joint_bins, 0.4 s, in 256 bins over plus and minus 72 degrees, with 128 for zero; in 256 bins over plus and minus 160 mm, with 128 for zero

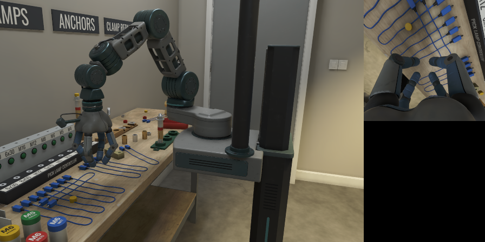R joints 24 -90 26 104 0 50 142, 375 284 96, 0 0 -100, 22 -98 0, 38, tips 0 -28 157, 29 0 157, 0 29 158, -28 0 158. Torso joints 585. Base. Camera -146 1024 452, 29 -92 -26, -95 -31 1

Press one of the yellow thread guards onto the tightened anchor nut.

107 144 150 104 128 130 110 61 128 128 128 128 128 128 128 128 128 128 128 128 128 128 128 128
